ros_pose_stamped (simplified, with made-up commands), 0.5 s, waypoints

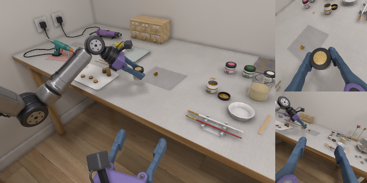R 481 126 163, 49 87 -5, 87 -48 3, 75. L 542 541 84, 76 -3 -64, -4 -100 0, 39. Camera 453 -128 490, 9 79 -60, 99 -15 -5
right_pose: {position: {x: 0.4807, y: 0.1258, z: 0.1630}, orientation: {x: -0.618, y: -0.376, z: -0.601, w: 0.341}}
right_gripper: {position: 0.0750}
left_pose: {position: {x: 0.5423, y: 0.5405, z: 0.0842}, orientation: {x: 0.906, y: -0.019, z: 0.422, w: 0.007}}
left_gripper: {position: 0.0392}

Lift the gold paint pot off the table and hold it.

right_pose: {position: {x: 0.4936, y: 0.1409, z: 0.1526}, orientation: {x: -0.612, y: -0.380, z: -0.597, w: 0.352}}
left_pose: {position: {x: 0.5497, y: 0.4996, z: 0.0966}, orientation: {x: 0.905, y: -0.046, z: 0.422, w: 0.021}}
left_gripper: {position: 0.0000}
